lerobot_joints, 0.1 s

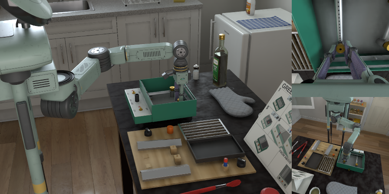R joints -59 95 87 79 85 94 169, 790 195 92, 0 0 -100, 16 99 0, 23. Torso joints 617. Base. Camera 150 -1312 939, 27 85 -45, 95 -31 -4
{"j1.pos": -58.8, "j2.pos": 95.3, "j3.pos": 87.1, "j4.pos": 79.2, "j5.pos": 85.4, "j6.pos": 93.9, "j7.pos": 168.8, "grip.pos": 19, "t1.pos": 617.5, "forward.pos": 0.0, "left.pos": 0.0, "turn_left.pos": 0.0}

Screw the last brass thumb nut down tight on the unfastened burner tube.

{"j1.pos": -58.7, "j2.pos": 95.3, "j3.pos": 87.2, "j4.pos": 78.9, "j5.pos": 85.3, "j6.pos": 93.8, "j7.pos": 166.0, "grip.pos": 28, "t1.pos": 617.5, "forward.pos": -0.1, "left.pos": 0.1, "turn_left.pos": 0.0}
